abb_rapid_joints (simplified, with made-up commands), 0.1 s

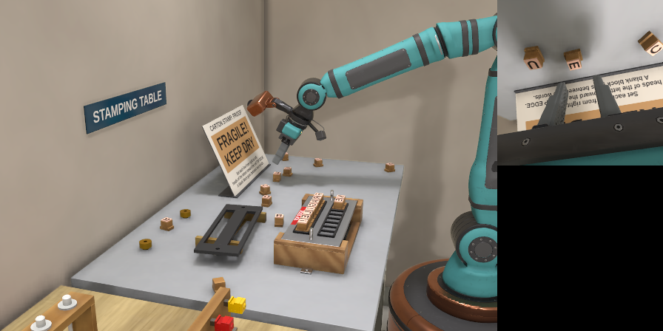R joints 12 -7 120 -3 40 6, 645 -126 76, 43 -12 -90, 28 96 0, 37. Camera 715 1428 527, 1 -96 -29, -100 -1 -1
MoveAbsJ [11.5,-6.7,120.3,-2.8,40.0,6.3], v10, fine, tool0;
g_MoveTo 36.7;

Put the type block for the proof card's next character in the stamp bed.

MoveAbsJ [12.2,-6.2,121.0,-2.4,38.3,5.3], v100, fine, tool0;
